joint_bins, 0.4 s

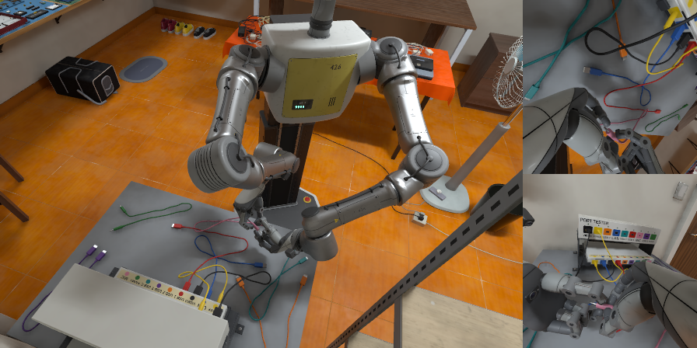R joints 87 37 -126 140 -144 107 24, 409 -258 101, 44 9 -89, 45 -88 13, 0, tips 18 40 122, 19 61 124, 7 48 68, -11 46 60. L joints 75 11 -87 79 131 -50 88, 416 -251 105, -80 -60 0, -11 13 99, 16, tips 16 -28 122, 18 -74 123, 6 -47 79, -11 -44 71. Torso joints 770. Base. Camera 879 -369 923, -63 17 -76, 21 98 4

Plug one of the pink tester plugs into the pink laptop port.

128 128 128 128 128 128 128 0 128 128 128 128 128 128 128 128 128 128 128 128 126 131 131 123 129 120 123 40 128 128 128 128 128 128 128 128 128 128 128 128 128 128 128 128
